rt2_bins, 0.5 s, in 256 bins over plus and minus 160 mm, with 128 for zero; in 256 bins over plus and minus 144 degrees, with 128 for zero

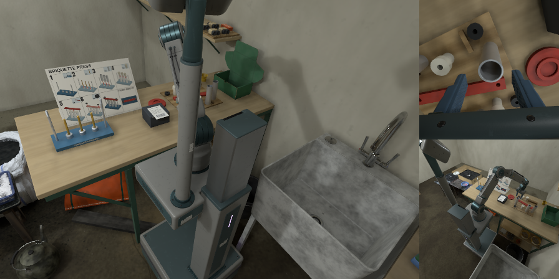R 559 -291 168, 0 0 -100, 35 94 0, 60. Base. Camera -500 478 866, 54 -54 -65, -63 -77 11

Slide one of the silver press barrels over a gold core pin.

0 129 130 113 128 128 128 116 128 128 128
